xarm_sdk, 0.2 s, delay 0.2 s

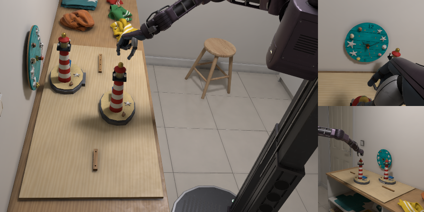R 640 -17 323, 9 50 -86, 99 -10 4, 20, tips 13 15 105, 13 59 105, 5 37 62, -9 34 55, -18 33 50. Base. Camera 334 1066 1032, 9 -76 -64, -95 -25 17
arm.set_servo_cartesian([639.9, -17.0, 322.7, 177.0, -30.3, 85.6])
arm.set_gripper_position(214)
arm.move_thumb(12.9, 14.9, 104.7)
arm.move_index(13.1, 59.1, 105.2)
arm.move_middle(5.1, 36.6, 61.8)
arm.move_ring(-8.7, 34.0, 55.2)
arm.move_little(-18.2, 33.1, 49.5)
base.move(0.0, 0.0, 0.0)

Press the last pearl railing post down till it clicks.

arm.set_servo_cartesian([645.8, -15.4, 309.1, 180.1, -35.1, 84.2])
arm.set_gripper_position(183)
arm.move_thumb(13.0, 18.4, 104.7)
arm.move_index(12.8, 60.9, 105.5)
arm.move_middle(5.1, 36.6, 62.8)
arm.move_ring(-8.7, 34.0, 54.9)
arm.move_little(-17.2, 33.3, 50.4)
